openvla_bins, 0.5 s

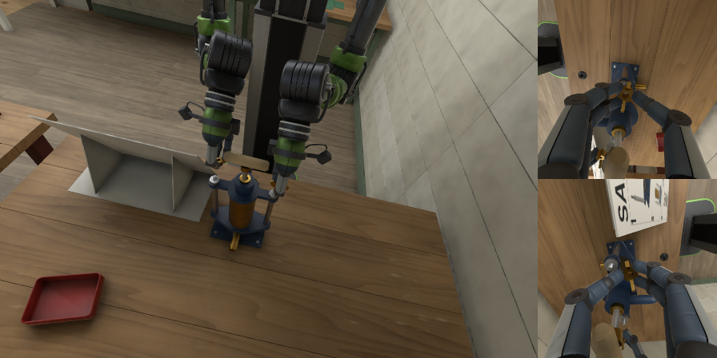R -121 -46 621, -14 60 79, 22 -75 62, 11, tips 0 -13 145, 12 15 147, -12 15 146. L 24 16 600, -14 60 79, -15 77 -62, 11, tips 0 15 145, 12 -14 147, -12 -13 146. Base. Camera 742, 14 -60 -79

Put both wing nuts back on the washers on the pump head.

125 143 123 128 128 128 0 128 128 128 128 127 128 128 128 128 126 131 132 128 128 128 0 128 128 128 128 128 128 128 128 128 128 128 128
